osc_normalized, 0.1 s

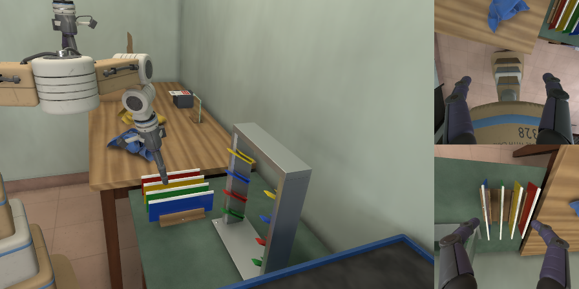R 476 -346 122, 26 6 -96, 22 97 12, 94, tips 0 -57 146, 0 53 147. L 348 1 354, 0 0 -100, 0 -100 0, 126, tips 0 75 146, 0 -74 147. Base. Camera 142 -1013 574, 56 70 -44, 80 -60 8

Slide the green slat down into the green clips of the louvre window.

[0.042, -0.012, -0.054, -0.036, 0.014, -0.014, -0.24, 0.000, 0.016, 0.001, 0.000, -0.015, 0.001, 0.000, 0.000, 0.000, 0.000, 0.000, 0.000, -1.00, 0.000, 0.000, 0.000, 0.000, 0.000, 0.000, 0.000, 0.000, 0.000]
